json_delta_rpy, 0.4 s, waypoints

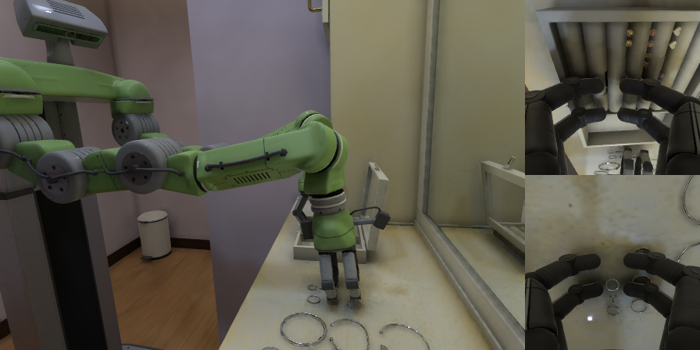R 757 -173 4, 17 0 -99, -2 -100 0, 22, tips 18 -19 131, 18 19 130, -18 19 131, -18 -18 131. L 698 48 26, 7 -19 -98, 100 0 7, 14, tips 18 14 131, 18 -16 130, -18 -14 131, -18 14 131. Camera 752 -654 311, -26 94 -20, 96 26 -5

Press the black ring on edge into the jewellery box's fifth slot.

{"right": {"position": {"x": -0.1, "y": 0.1, "z": 0.0}, "thumb": {"thumb_x": 0.0, "thumb_y": -0.7, "thumb_z": -0.3}, "index": {"index_x": 0.0, "index_y": 0.1, "index_z": -0.1}, "middle": {"middle_x": 0.0, "middle_y": 0.1, "middle_z": -0.1}, "ring": {"ring_x": 0.0, "ring_y": -0.3, "ring_z": 0.1}}, "left": {"position": {"x": -0.3, "y": -0.2, "z": 3.5}, "rotation": {"roll": 0.0, "pitch": -0.1, "yaw": 0.1}, "grip": 0.13, "index": {"index_x": 0.0, "index_y": -2.1, "index_z": 2.0}, "middle": {"middle_x": 0.0, "middle_y": 0.2, "middle_z": 0.1}, "ring": {"ring_x": 0.0, "ring_y": 0.1, "ring_z": -0.1}}}
